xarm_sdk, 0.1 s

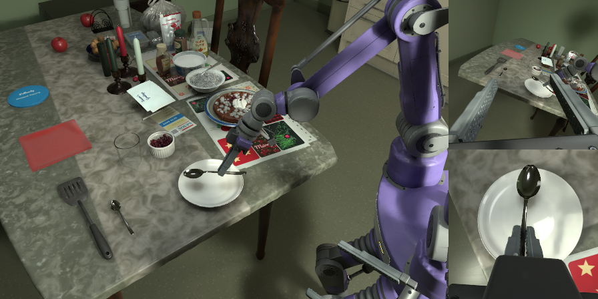R 478 -72 66, 44 25 -86, 21 -96 -17, 8. L 227 366 314, 81 -57 -12, -49 -78 39, 80. Camera 337 696 845, 13 -74 -67, -99 -17 0
right.set_servo_cartesian([478.3, -72.3, 66.0, -169.1, -28.4, 7.2])
right.set_gripper_position(81)
left.set_servo_cartesian([226.7, 365.7, 314.3, 106.6, -65.8, 39.5])
left.set_gripper_position(850)

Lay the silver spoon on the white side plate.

right.set_servo_cartesian([478.3, -72.3, 56.0, -168.9, -28.3, 7.0])
right.set_gripper_position(0)
left.set_servo_cartesian([226.6, 365.7, 314.2, 106.6, -65.8, 39.5])
